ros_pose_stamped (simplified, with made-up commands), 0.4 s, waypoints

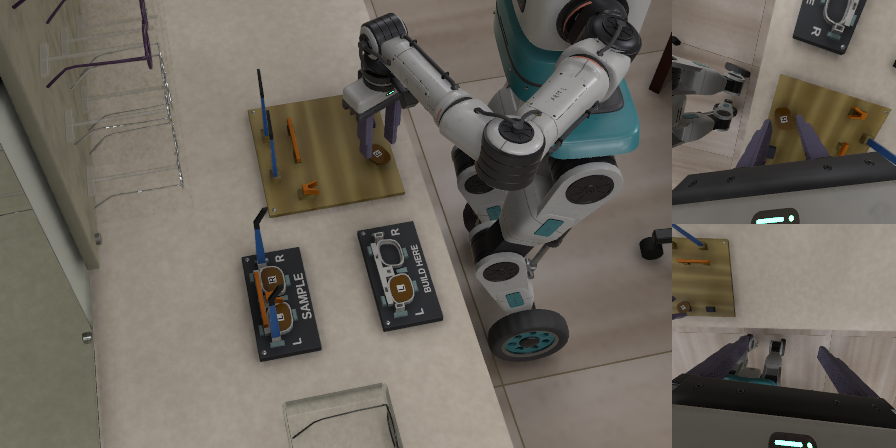R 389 -156 247, 0 0 -100, 0 -100 0, 128. L 401 209 49, 0 1 -100, 85 53 0, 45. Base. Camera 558 1235 1302, -4 -56 -83, -100 9 -1
right_pose: {position: {x: 0.3890, y: -0.1557, z: 0.2469}, orientation: {x: -1.000, y: 0.000, z: 0.000, w: 0.000}}
right_gripper: {position: 0.1280}
left_pose: {position: {x: 0.4007, y: 0.2089, z: 0.0488}, orientation: {x: -0.483, y: -0.876, z: -0.003, w: 0.001}}
left_gripper: {position: 0.0455}
base: {forward: 0.0000, left: 0.0000, turn_left: 0.000}

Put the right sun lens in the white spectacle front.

right_pose: {position: {x: 0.3891, y: -0.1556, z: 0.2469}, orientation: {x: -1.000, y: 0.000, z: 0.000, w: 0.001}}
left_pose: {position: {x: 0.4009, y: 0.2095, z: 0.0260}, orientation: {x: -0.483, y: -0.876, z: -0.001, w: -0.001}}
base: {forward: 0.0002, left: 0.0000, turn_left: 0.000}
